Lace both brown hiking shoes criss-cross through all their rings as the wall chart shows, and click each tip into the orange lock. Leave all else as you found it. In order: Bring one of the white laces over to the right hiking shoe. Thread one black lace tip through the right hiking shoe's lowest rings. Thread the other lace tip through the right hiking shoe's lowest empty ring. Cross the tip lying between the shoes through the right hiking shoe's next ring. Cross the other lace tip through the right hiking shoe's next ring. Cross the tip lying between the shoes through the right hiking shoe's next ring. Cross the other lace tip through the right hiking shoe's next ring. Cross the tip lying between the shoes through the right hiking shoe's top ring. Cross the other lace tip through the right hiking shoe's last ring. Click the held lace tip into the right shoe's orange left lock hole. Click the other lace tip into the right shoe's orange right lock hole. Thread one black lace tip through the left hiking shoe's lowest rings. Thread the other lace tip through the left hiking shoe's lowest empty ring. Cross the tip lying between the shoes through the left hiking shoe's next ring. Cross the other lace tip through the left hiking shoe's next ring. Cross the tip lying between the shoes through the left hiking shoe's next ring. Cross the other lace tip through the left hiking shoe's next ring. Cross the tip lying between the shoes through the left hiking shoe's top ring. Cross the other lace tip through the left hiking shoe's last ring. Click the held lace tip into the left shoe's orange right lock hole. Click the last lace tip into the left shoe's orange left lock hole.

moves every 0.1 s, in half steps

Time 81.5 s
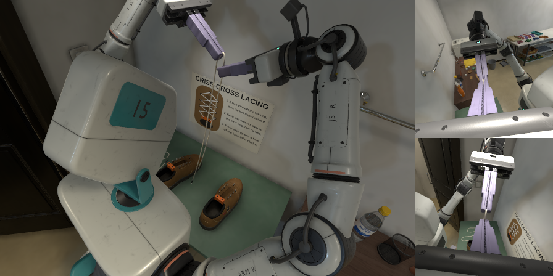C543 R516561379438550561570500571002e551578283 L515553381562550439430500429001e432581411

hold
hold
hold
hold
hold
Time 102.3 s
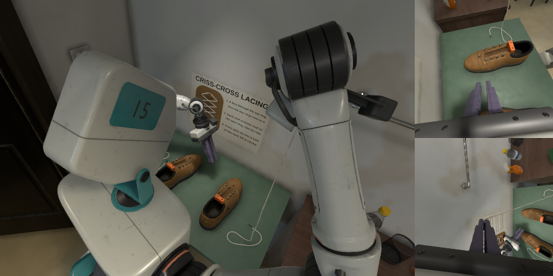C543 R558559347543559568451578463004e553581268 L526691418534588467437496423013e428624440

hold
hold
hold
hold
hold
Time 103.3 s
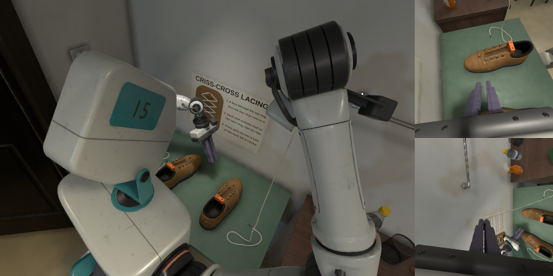C543 R558559347543559568451578463004e553581268 L526691418534588467437496423013e428624440

hold
hold
hold
hold
hold
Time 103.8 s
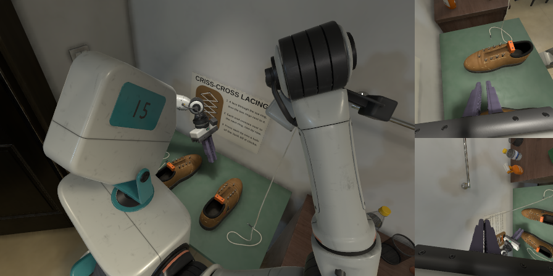C543 R558559347543559568451578463004e553581268 L526691418534588467437496423013e428624440

hold
hold
hold
hold
hold
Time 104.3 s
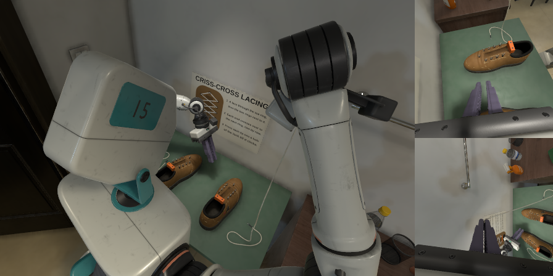C543 R558559347543559568451578463004e553581268 L526691418534588467437496423013e428624440

hold
R510512508502502502500 L515500489
R520528519503506507500 L529500478e532488493
R540552533504512511500 L539502470
R551570546505516513500 L541500470
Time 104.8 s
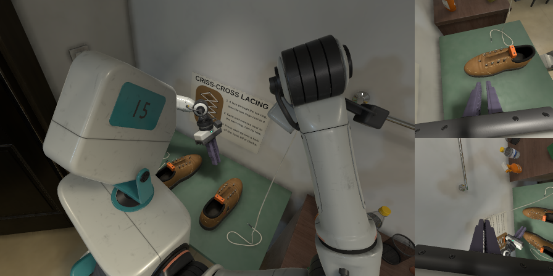C543 R563565351544560567445577467004e557584268 L531691413534588467437496423013e434622438

R556582553506520518500 L526500483
R557586558506522520500e533532507 L510500494
R553588559506520518500e528528510
R551590558506522518500
R553590557506522520500
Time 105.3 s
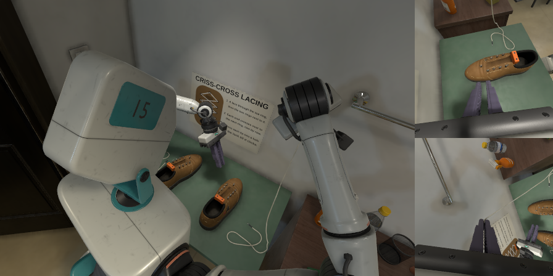C543 R578589367546564561428567484004e566593271 L535691411534588467437496423013e438622437

R553590559504522519500
R544592561502522521500
R532592560499524522500
R514596550497526524500
R493600533496526528500e506510538
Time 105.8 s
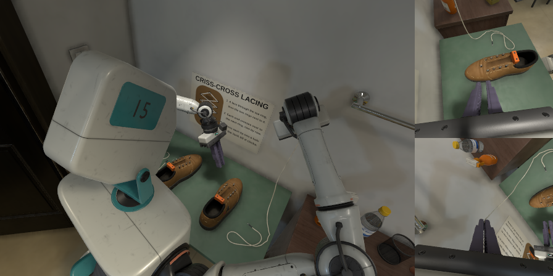C543 R588612382545573552415552501004e571599283 L535691411534588467437496423013e438622438

R471600502494528529500
R455598474492528529500
R448596456492528527500
R446596447492526527500
R447594443492526527500
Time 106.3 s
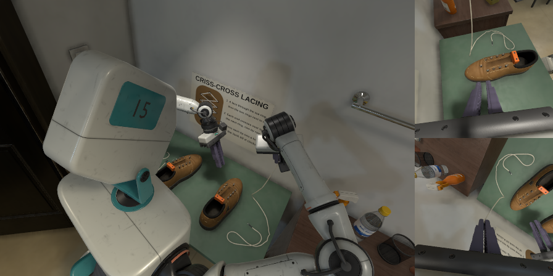C543 R576642376535587535407527524004e574604283 L535691411534588467437496423013e438622438

R447594441492526527500e511522476
R447592441492526525500
R447590443493526523500
R448592450491524521500
R452594459487520520500
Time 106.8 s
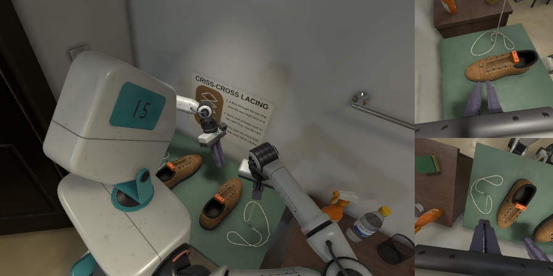C543 R562668361522595522412509546004e577611278 L535691411534588467437496423013e438622438

R463598484486514517500e511524523
R479600512486506515500e509526543
R504596536486502515500
R526592551487500513500
R541592558489500512500
